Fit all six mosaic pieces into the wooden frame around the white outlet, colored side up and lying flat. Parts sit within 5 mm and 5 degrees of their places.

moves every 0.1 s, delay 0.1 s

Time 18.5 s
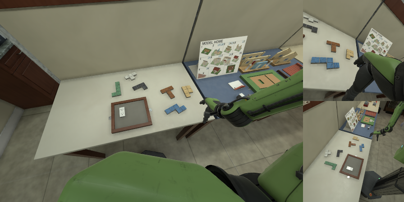C557 R575626316500600500516500599096t515488623i521606624m504606625r487607622e602512286 E509558

hold
Rm500498500
Ri498500500m500481499r500489501
Ri496500500m500456485r500458494
Ri495500500m502446462r502437467
Rm502461457r503451448
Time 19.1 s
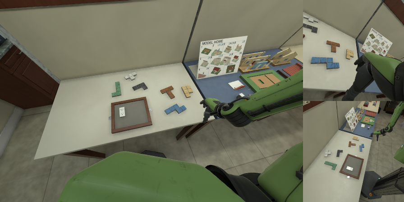C557 R575626316500600500516500599085t515488623i518605624m504570616r487575619e602512286 E509558

Ri498500500m502484471r502480459
Rr501497481
Rm500499494r500499493
Rm500500495r500500495
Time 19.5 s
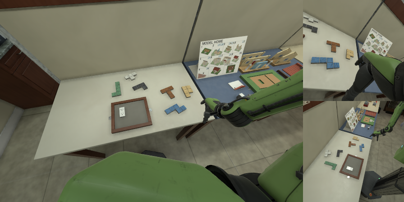C557 R575626316500600500516500599072t515488623i515605624m506544579r490539571e602512286 E509558

B500500503
B499500510
B499500520
B498500531
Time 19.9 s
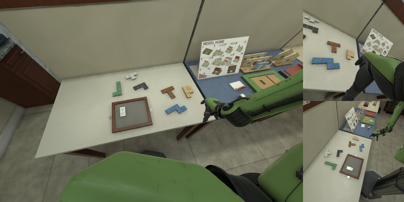C557 R575626316500600500516500599072t515488623i515606624m506544574r490540566e602512286 E509558

R499500501 B498500541
B497500550
B497500558
R499500500 B497500565
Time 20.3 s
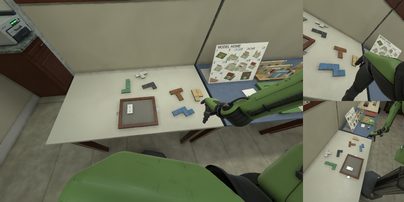C557 R575626316500600500516500599072t515488623i515606624m506544574r490540566e603512284 E509558

B496500572
B496500578
R499499501 B495500582
B496500585
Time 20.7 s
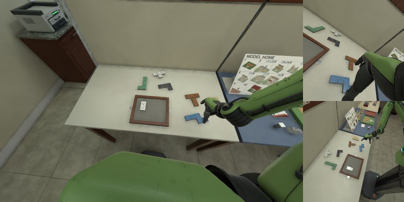C557 R575626316500600500516500599072t515488623i515606624m506544574r490540566e604512283 E509558

B495500586
R499500500 B495500586
B495500586
B496500584
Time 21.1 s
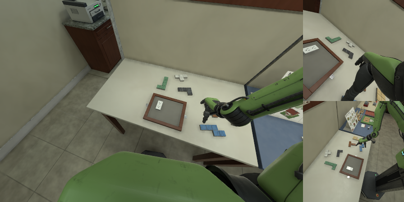C557 R574626316500600500516500599072t515488623i515606624m506544574r490540566e603511283 E509558

B496500579
B496500574
B496500568
B496500562
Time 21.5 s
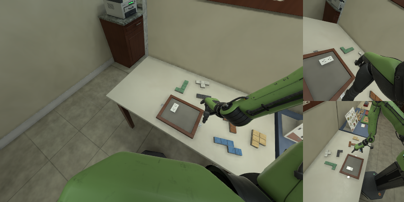C557 R574626316500600500516500599072t515488623i515606624m506544574r490540566e601511286 E509558

R500500499 B497500553
R501500499 B498500544
B498500534
B498500524
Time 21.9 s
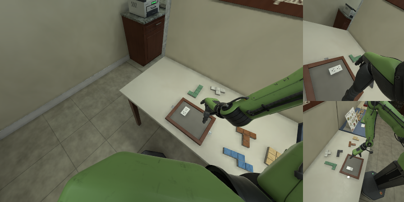C557 R575626316500600500516500599072t515488623i515606624m506544574r490540566e602512285 E509558

B499500513
R500499498
hold
R501500500
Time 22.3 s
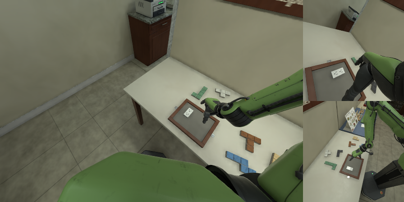C557 R575626316500600500516500599072t515488623i515606624m506544574r490540566e602512286 E509558

hold
hold
hold
E494500
E475500
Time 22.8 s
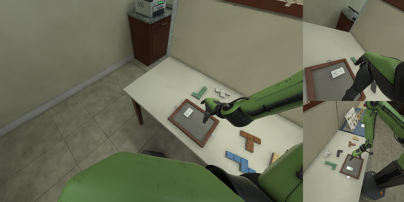C557 R575626316500600500515500599072t515488623i515606624m506544574r490540566e602512286 E509558

E446500
E411500
E381500
E358500
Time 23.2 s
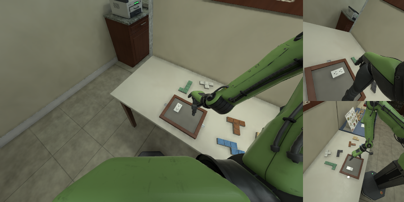C557 R555626330500600500493500600072t515488623i515606624m506544574r490540566e588512307 E496558

E347500
E349500
E363500
E387500
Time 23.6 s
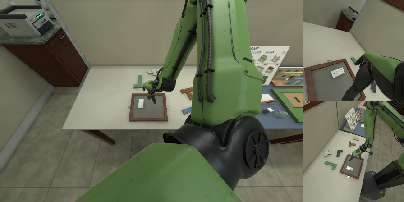C557 R483626342500600500431500572072t515488623i515606624m506544574r490540566e523512345 E456558

E421500
hold
hold
hold
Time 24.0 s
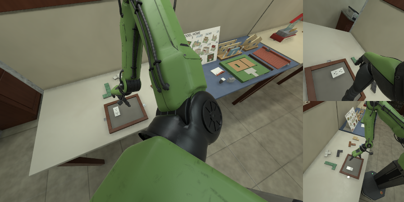C557 R456626333500600500415500552072t515488623i515606624m506544574r490540566e494512347 E441558

hold
hold
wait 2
R504502508499506503500t500507502i500493502
R509505517499513506500t500512502i500489502
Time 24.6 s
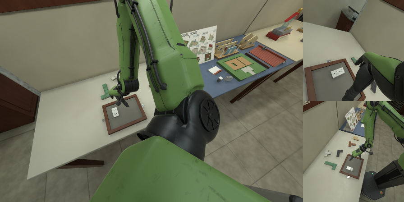C557 R454626333500600500414500551071t515488623i515605624m506544574r490540566e493512347 E441558

R518508528498521509500t500511501i500488501
R524510535498525510500t500510500i500489500
R528511538498528511500t500508499i500490499
R529510538499529511500t500510500i500489500
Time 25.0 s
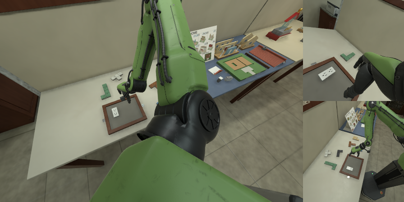C557 R461629344487599499434492575049t515503625i515589626m506544574r490540566e510521355 E441558

R529508537500529511500t500510500i500495500
R529507537501529511500t500504500i500496500
R531507536500529511500t500503500
R532508535500529511500t500501500i500497500
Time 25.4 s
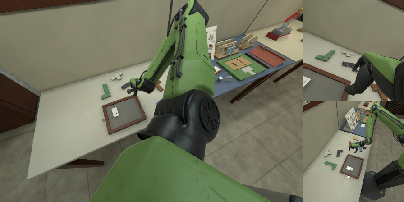C557 R473633360472596506471485595035t515512625i515581625m506544574r490540566e536536357 E441558

R534510534500529511500t500509499i500489499m500500498r500501498
R535511533501529511500t500501500i500498500m501500500r500501500e547541480
R535514531500528510500i500503500m500500501e547548473
R536517529500527510500m500500501r500500501e537544474
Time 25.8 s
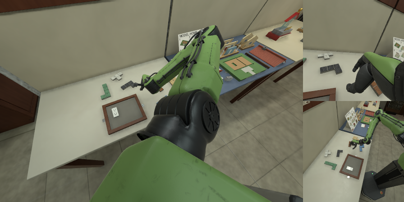C557 R488638376462590521519485597030t515515625i515577625m507544574r490541566e561556348 E441558

R538519529501528509500e527541475
R539522530501529509500e521541475
R539524530501529509500
R539525529501529509500
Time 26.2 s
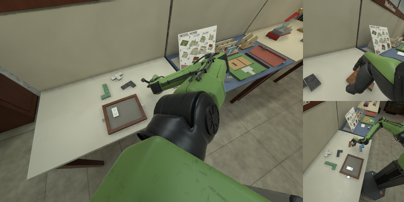C557 R504647388462585537557490582033t515514625i515579625m506544574r490541566e570573338 E441558

R534523523501525508500
R526520516501520506500
R515512509500512503500
R506504503500505501500
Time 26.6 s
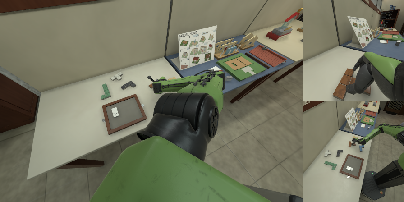C557 R514655396467581547578495563033t515514625i515579625m506544574r490541566e571584332 E441558

hold
hold
hold
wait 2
R499499500
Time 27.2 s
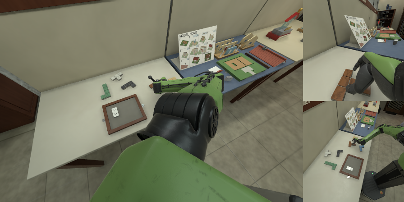C557 R515656396467581548579495562033t515514625i515579625m506544574r490541566e571585331 E441558

hold
R499499500500500500500
R500500500
hold
R500500500
B498500500
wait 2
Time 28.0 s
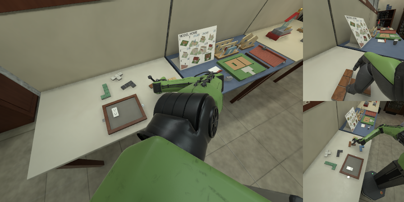C557 R515655396467581548579495562033t515514625i515579625m506544574r490541566e571586331 E441558

hold
hold
R499507500498500500500
R499514499497500501500
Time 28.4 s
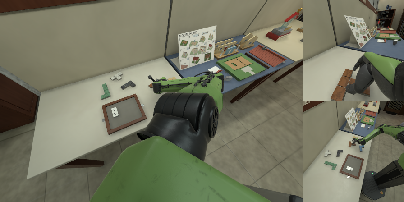C557 R515655396467581548579495562033t515514625i515579625m506544574r490541566e571586331 E441558

R500519499496500501500
R500519499496500501500
R500515500
R500509500498500500500
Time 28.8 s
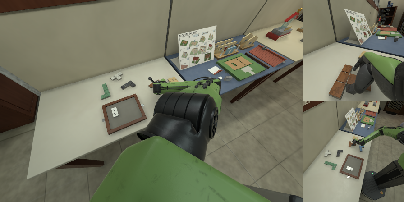C557 R515662396466583544579499562033t515514625i515579625m506544574r490541566e569592327 E441558

hold
hold
hold
hold
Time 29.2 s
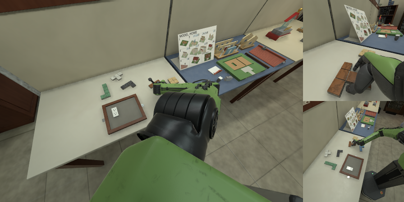C557 R515665396466584543579500562033t515514625i515579625m506544574r490541566e569594326 E441558

hold
R501500500
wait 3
Rt500510500i500492500
Rt500513500i500488500
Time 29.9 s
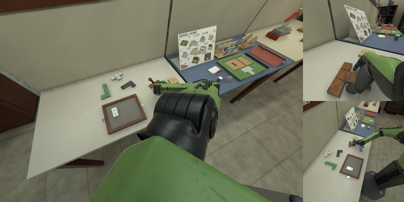C557 R515665396466584543579500562032t515514625i515579625m506544574r490541566e569594326 E441558

Rt500513500i500489500
Rt500505500i500489500
Rt500506498i500495499r500500499
Rt501517495i502484495m500500497r500500497
Rt503528491i504475491
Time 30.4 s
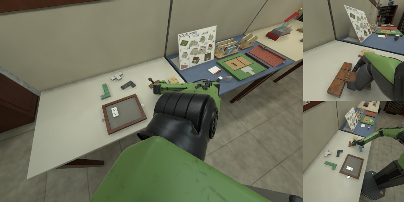C557 R515665396467584543579500562020t515522625i515570626m506544574r490541566e569594326 E441558

Rt503529490i504474490m500500497r500500497
R500495499501500500500t503530490i504472490m500500497r500500497
R499486499503500500500m500500497
R494477499504497500500m500500497r500500497
